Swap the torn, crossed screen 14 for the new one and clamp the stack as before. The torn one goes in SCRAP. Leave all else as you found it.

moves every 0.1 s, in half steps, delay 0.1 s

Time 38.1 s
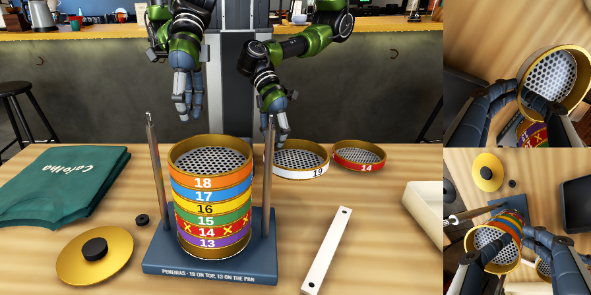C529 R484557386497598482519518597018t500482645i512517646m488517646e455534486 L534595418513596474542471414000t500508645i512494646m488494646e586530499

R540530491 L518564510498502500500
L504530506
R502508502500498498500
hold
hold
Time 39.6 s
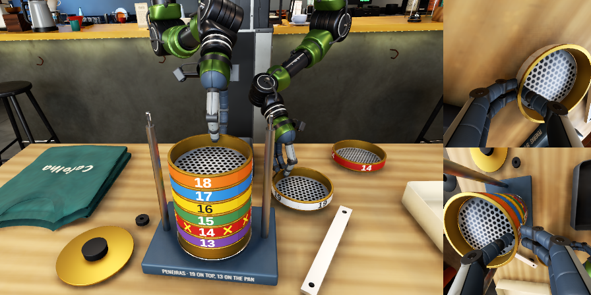C529 R495567382498598479511521597010t500486645i512513647m488513647e457534485 L539616419510596476542474413000t500508645i512494646m488494646e584530501

R500504504t500505500i500495500m500494500 L500504502t500501500i500499500m500499500
Rt500505500i500495500m500494500 L500500502t500502500i500498500m500498500
Rt500501500i500499500m500499500 L500500502t500502499i500497500m500497500
R498500502t500513493i500491495m500491495 Lt500503499i500496500m500496500
Rt500526484i500481490m500481489 Lt500509499i500491500m500490500
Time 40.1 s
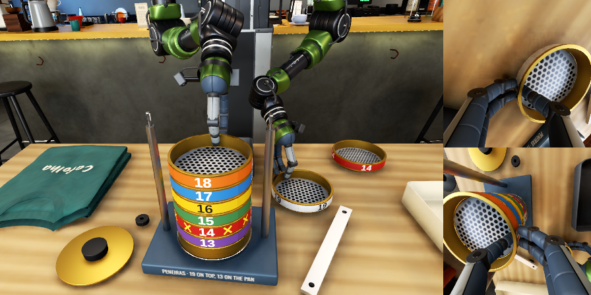C529 R495568382498598479511521597001t500490646i512508647m488507647e457534485 L539617419511596475542473413003t500512645i512491646m488491646e584530500

Rt500533476i500475485m500474484 Lt500509500
Rt500531478 Lt500505501i500494501
R500498502i500475485 Li500497501
Ri500475486
Li500499500
hold
R500496502 L498500502
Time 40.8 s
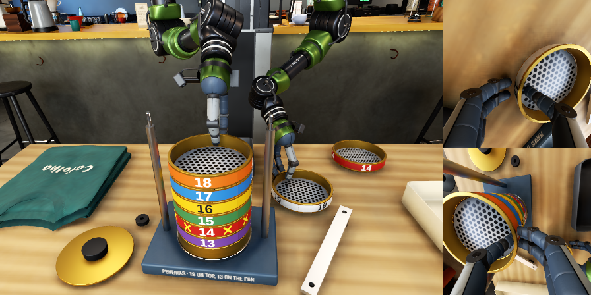C529 R495569382498598479511521597000t500492644i512506645m488506646e457534485 L539617419511596475542473414020t500519646i512482647m488482646e584530500

hold
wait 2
R500482504490500500500
R500466508482500500500
R502454526484502500500
R505450550490504500500
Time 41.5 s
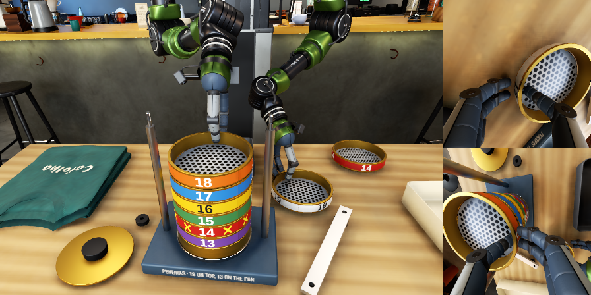C529 R495566382498597475511525596000t500492644i512506645m488506646e456534487 L539617419511596475542473414020t500519646i512482646m488482646e584530500

R497456592496514502500
R482468624498524502500
R442486631498538502500
R406504617498546500500 L500496502
R379536590498542500500 L498478502
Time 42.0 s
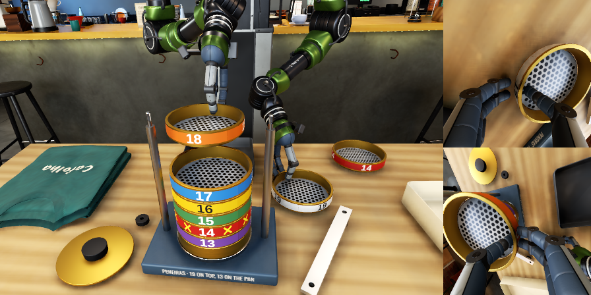C529 R492558402493596472523529593000t500492644i512506645m488506646e448534499 L539617419511596475542473413020t500519646i512482646m488482646e584530500

R373566566498532502500 L496458500500502500500
R381598550498512502500 L484436488502506500500
R395618544500496502500 L468422474502510500500
R407630545500486502500 L445410457504516500500
R415634547498482502500 L427402443504522500500
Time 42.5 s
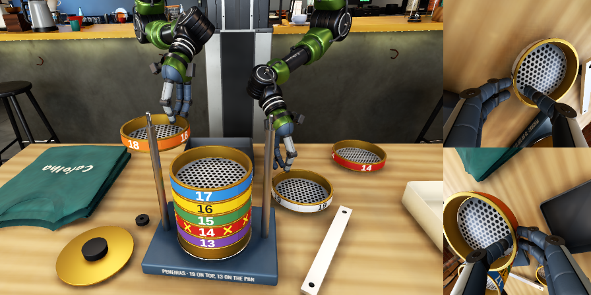C529 R466574417488596473540529587000t500492644i512506645m488506646e436529521 L536607417510596475540474412020t500519646i512482646m488482646e585530501

R423632551498482502500 L417396433504526500500
R433626551498482502500 L415394431504528498500
R453608541498486500500 L415394431504530500500
R474584526 L417394433502532500500
R490548512 L417394431502534500500
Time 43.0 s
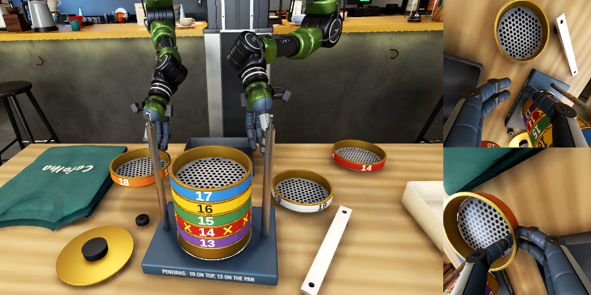C529 R449603427491596472529529591000t500492644i512506645m488506646e443523537 L519585403506597477522477405020t500519646i512482646m488482646e574533492

R498520504 L417398429502536500500
L415414423502536502500
L419436425502534502500
L439478443502526502500
L463514465502516500500
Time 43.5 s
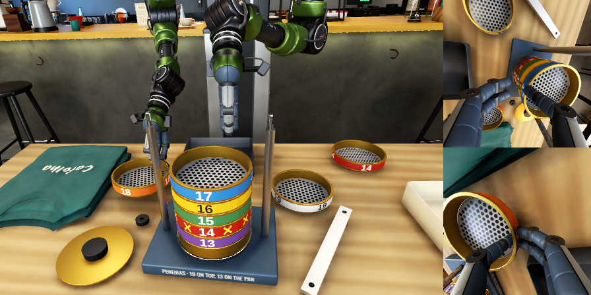C529 R448610428492596472528529591000t500492644i512506645m488506646e445524537 L499564387499598479496479402020t500519646i512482646m488482646e558534477

L486524486
R502496502496500502500
L502502502498500502500
hold
hold
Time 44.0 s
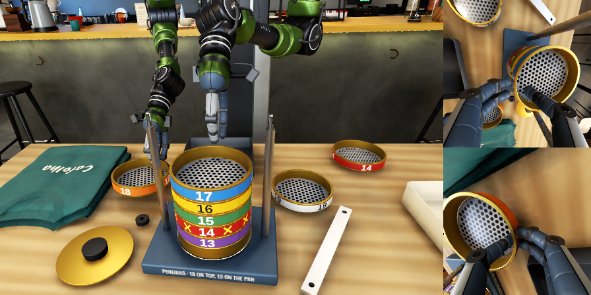C529 R448610428491595471528530591000t500492644i512506645m488506646e445524537 L494566382498598480489480403020t500519646i512482646m488482646e555534473

R500510500504500500500 L500514502
R500524498506500498500 L500528500500500502500t500496500i500504500m500503500
R500530498506500498500 L500536500t500495500i500505500m500504500
R500526500 L502534500t500495500m500504500
R500518502 L502528502t500495500i500505500m500504500
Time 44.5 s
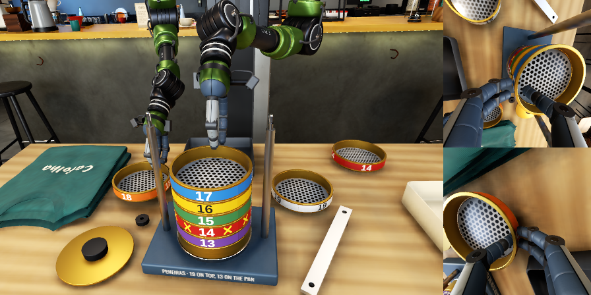C529 R448613428492596474528527592000t500492644i512506645m488506646e446525534 L494570382497598479489479403015t500517646i512484647m488484646e555534473

R500512502500500500500t500525485i500481490m500481490 L502520504t500495500i500505500m500504500
R500506502t500509496i500493497m500493497 L502512504t500495500i500505500m500504500
R500504502t500499500i500501500m500501500 Lt500495500i500505500m500504500
Rt500498500i500502500m500502500 L502502502t500497500i500505500m500504500
Rt500497500i500503500m500503500 Lt500500499i500501500m500504501
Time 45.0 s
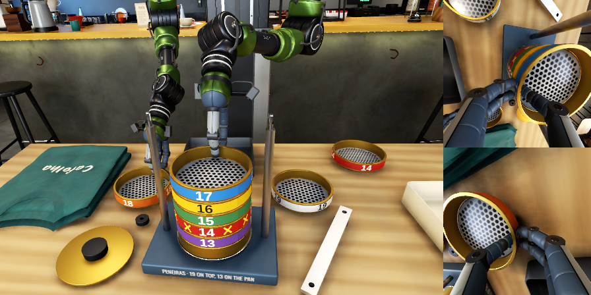C529 R448617428493597475528526592000t500490645i512507646m488507646e447526533 L494575382497598479489479403003t500510646i512491647m488489646e556534474

Rt500497500i500504500m500504500 Lm500504500
Rt500491500i500509500m500509500 Lt500498499i500502499m500500499
Rt500493500 Lt500484493i500512495m500509495
Lt500472485i500521489m500519490
Ri500503501 Lt500466477i500528484m500526485
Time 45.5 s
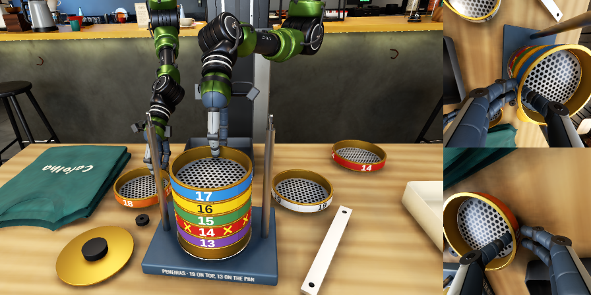C529 R448617428492596475528526592016t500482645i512515646m488515646e447526533 L494575382497598479489479403000t500509645i512492647m488492646e556534474

hold
hold
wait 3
L502482502490500502500
R502496502 L502466506482500502500
R502480502 L502452522
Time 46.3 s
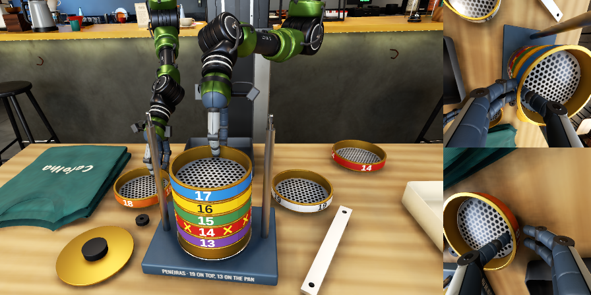C529 R448617428492596475528526592020t500481645i512518647m488518646e447526533 L494575382497598478489478403000t500507645i512493646m488493646e556534474

R504462500 L507448546492498500500
R512444488500498500500 L523452584498492500500
R524432474500496500500 L546464613500484500500
R541426453500496500500 L582480619502472500500
R557422439502494500500 L610498604504460500500
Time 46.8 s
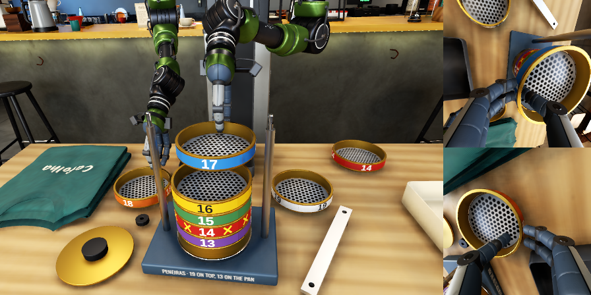C529 R450609426493597475527526593020t500481645i512518647m488518646e445525534 L498565394497596473493473404000t500507645i512493646m488493646e564535482

R571422427502492500500 L625530584504454500500
R577422423502492500500 L625562566504454500500
R581422421502492498500 L615594552504458498500
R581420423504492498500 L601614544504464498500
R583420425504490498500 L589622541502468498500
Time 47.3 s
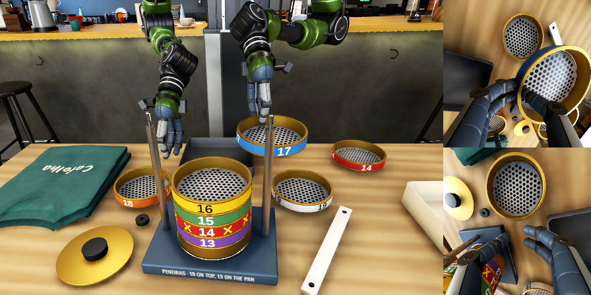C529 R465591410494597476522525594020t500481645i512518647m488518646e442530520 L523574413505597477524476406000t500507645i512493646m488493646e582531498

R583420427504490500500 L577618539502472500500
R583424427502490500500 L554600529502478500500
R583430427502492500500 L530578520500488500500
R581444427502492498500 L512546510
R575462433504492498500
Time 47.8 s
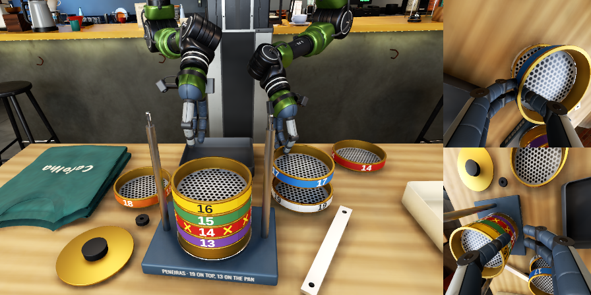C529 R483574393496597478515523596020t500481645i512518647m488518646e450534499 L539599420509598481542479412000t500507645i512493646m488493646e587528504

R555492451
R532516472502496500500
R514522490
hold
hold
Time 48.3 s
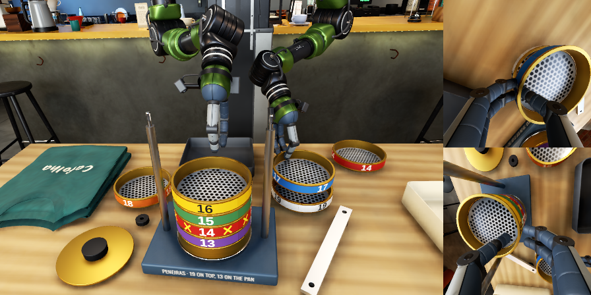C529 R495572382497598480512520597020t500481645i512518647m488518646e457534485 L539601420509598481542479412000t500507645i512493646m488493646e587528504

R498500502
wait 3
L498498502
Lt500469478
hold
hold
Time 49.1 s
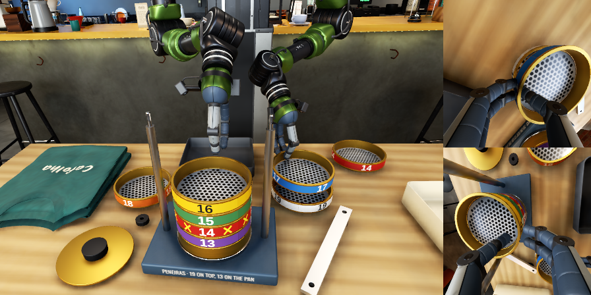C529 R495573382497598480512520597020t500481645i512518647m488518646e457534485 L539601420509598481542479412000t500507645i512493646m488493646e587528504

R498514502498500498500 L502514500500498500500
R498528500t500503501i500496500m500497501 L504528498502498502500
R498538502t500504501i500495500m500496501 L504530498
R500536502t500505500i500495500m500496500 L502522496
R500528502t500506500i500495500m500494500 L502516496494502496500
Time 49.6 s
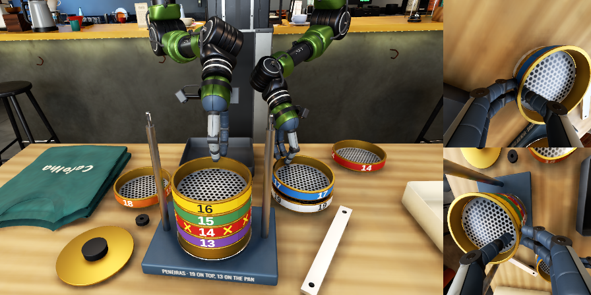C529 R495578382498598479512521597014t500484646i512515647m488515647e456534486 L540606420508598482543481412000t500507645i512493646m488493646e585529504

R500520502t500506500i500495500m500494500 L502512496490502494500
R500510502t500505500i500495500m500495500 L500512500488500494500
R500506502t500506500i500494500m500494500 L500512502490500496500t500475485i500521488m500520489
Rt500503500i500494500m500494500 L498512506t500491496i500508497m500507497
Rt500507497i500495498m500495498 L498508506496500498500t500501500i500499500m500499500
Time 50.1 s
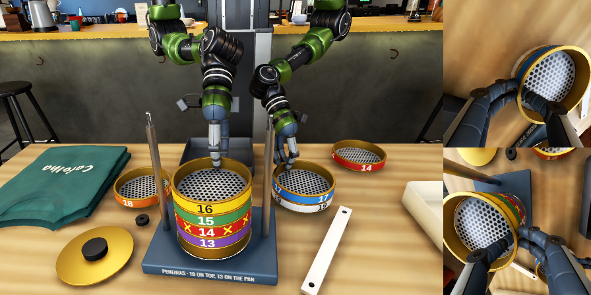C529 R495582382498598479512521597001t500490646i512508647m488508647e456534486 L540610419511597477542474413000t500508645i512493646m488493646e585529502

Rt500520488i500486492m500486492 L498504506t500502500i500498500m500498500
Rt500531479i500477486m500477486 L498500504498500498500t500502499i500497500m500497500
Rt500533476i500474484m500475484 Lt500503499i500496500m500496500
Rt500532477i500474485m500474485 L500500502t500509500i500490500m500490501
Lm500492500
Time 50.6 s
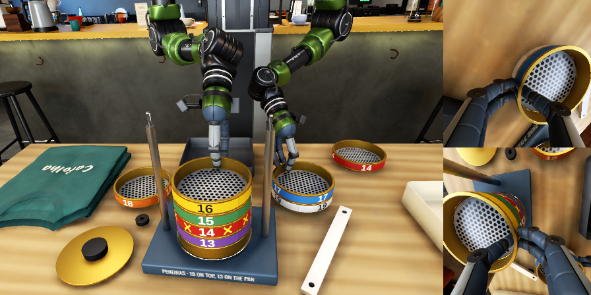C529 R495582382498598479512521597000t500493645i512507646m488507646e456534486 L540611419512596475542473413006t500512645i512489646m488489646e585529501

Rt500531478 Li500494500m500494500
Lt500502500m500498500
R500488504494500500500
R500474504486500502500
R498460516482496502500 L500488502
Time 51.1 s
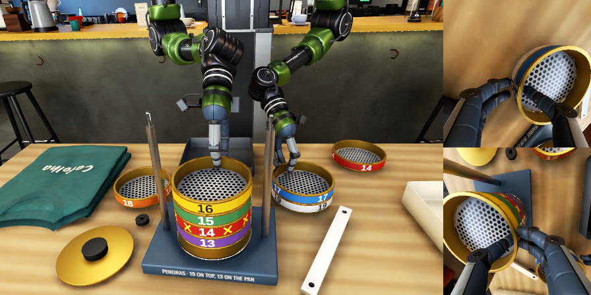C529 R495581382498598478512522597000t500493645i512507646m488507646e456534486 L540611419512596475542473413020t500519645i512482646m488482646e585529501

R497450534488492500500 L500466504
R485452566496486500500 L488446496500504500500
R470458604500480500500 L468432480502510500500
R444472627502484500500 L441426457504518500500
R414484627502494500500 L415426435504526500500
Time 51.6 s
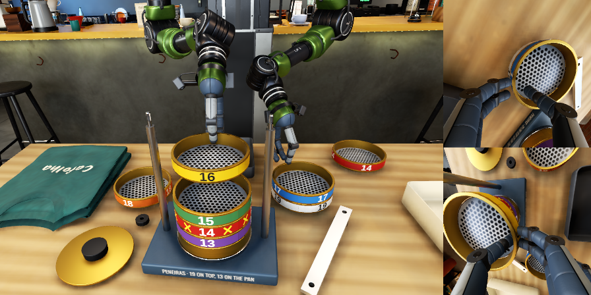C529 R492572395500596473503527596000t500492645i512507646m488507646e450534498 L537601417511596476539474412020t500519645i512482646m488482646e586529502

R390504614502508500500 L399428422504534500500
R375526596504520500500 L393430414504536500500
R375554580504526502500 L393432410504538502500
R381578568504528502500 L397432410504540502500
R393596564504526502500 L399434410504540502500
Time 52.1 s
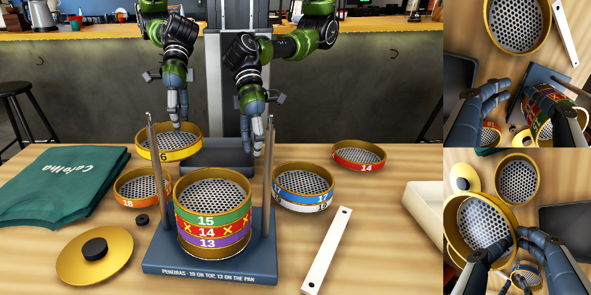C529 R467577418498597476512524596000t500492645i512507646m488507646e438528526 L514586399504597478514477404020t500519645i512482646m488482646e572534491

R403602559502526500500 L401440414502540502500
R423596551502522500500 L417464427502534502500
R451582535 L445500453500524502500
R476558518500506502500 L474522476500512502500
R492530508
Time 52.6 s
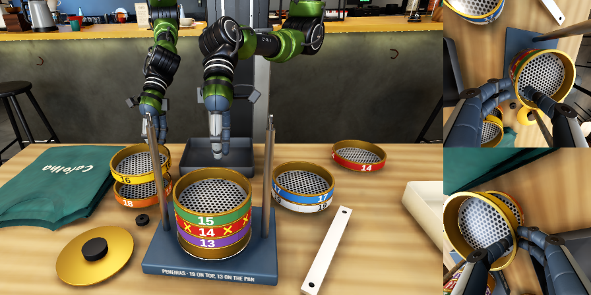C529 R449599428495598480527521594000t500492645i512507646m488507646e446523538 L495578383498598479490479403020t500519645i512482646m488482646e557534475

L498506500
hold
L502500504500500500500
L502500502
hold
hold
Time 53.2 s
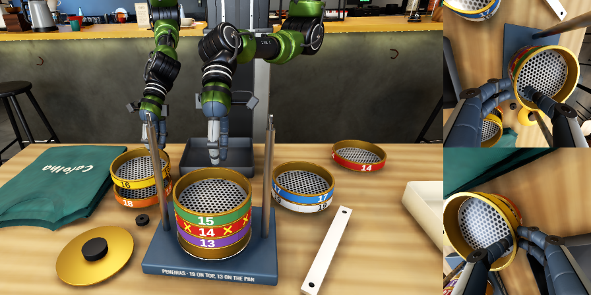C529 R448601429494598480528521594000t500492645i512507646m488507646e447523538 L494580382498598479489479403020t500519645i512482646m488482646e556534474

R500496502496500500500
R500496500
L502498502
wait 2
R502514500502502500500 L502514502
R502528498506502500500 L502528500t500496500i500504500m500503500
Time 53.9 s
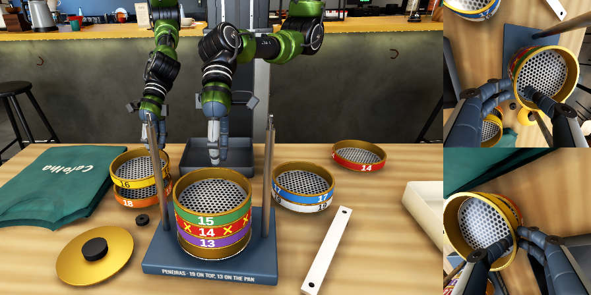C529 R448601429494598479528522594000t500492645i512507646m488507646e447523538 L495580382498598479489479403020t500519645i512482646m488482646e556534474

R500532496504500500500 L502536500i500505500m500504500
R500524494 L500534500t500496500
R498516496494500502500 L500528502t500496500i500505500m500504500
R498512496490500504500 L500520502t500496500i500505500m500504500
R500512500486500504500 L502512502t500496500i500505500m500504500
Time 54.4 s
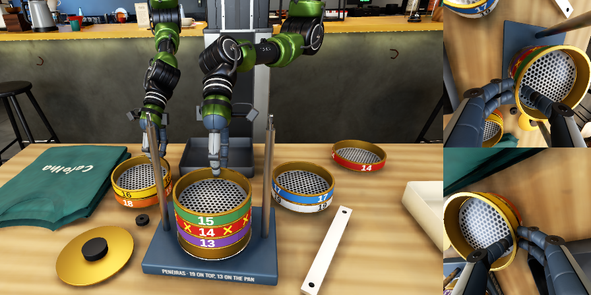C529 R448607427494598481528520594000t500492645i512507646m488507646e448525535 L495587382498598479489479403011t500515645i512487647m488486646e556534474

R502512504t500525485i500480490m500480490 Lt500496500i500505500m500504500
R502510506492500502500t500509496i500493497m500493497 Lt500496500i500505500m500504500
R502508506t500499500i500501500m500501500 Lt500496500i500500499m500504500
Rt500498500i500502500m500502500 Lt500501500i500499499m500504500
R502502504498500500500t500498499i500503500m500503500 Lt500494497i500506497m500504498
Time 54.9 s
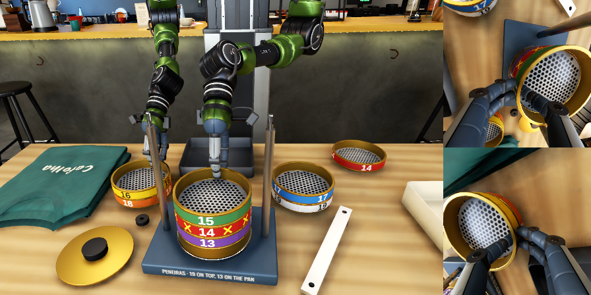C529 R448610427492596475528526592000t500491645i512507646m488507646e446525535 L495589382498598479489479403001t500510646i512491647m488491647e556534474

Rt500497499i500504500m500504500 Lt500481490i500517493m500514493
Rt500491499i500509500m500509500 Lt500470481i500525487m500523487
Rt500490500 L500498502t500468478i500526486m500525486
Rt500494501
Ri500503501m500503501 L500498502498500502500m500524486
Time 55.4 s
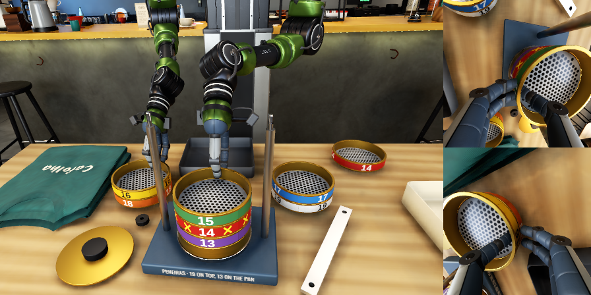C529 R448611428492596474528527592016t500482645i512515646m488515646e446524535 L495589382498598480489479403000t500508644i512494645m488493646e556534474

hold
Rt500501500
hold
hold
L502482502490502500500
R500496502 L502468506484500502500
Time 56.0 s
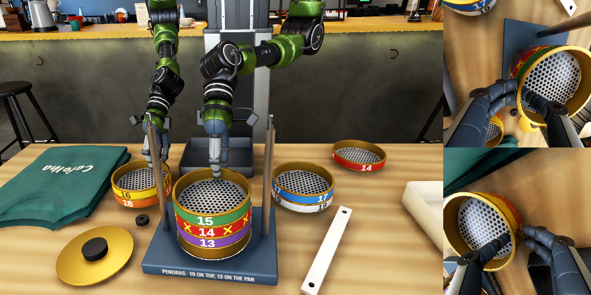C529 R448611428492596474528527592021t500480646i512518647m488518647e446524536 L495589382497598479489479403000t500508644i512494645m488493646e556534474

R500480502 L502454524484500502500
R504460500 L509448548492496502500
R516442488500498500500 L525452586498490500500
R532436470500496500500 L548466615502482500500
R553438447502492498500 L582482619504470500500
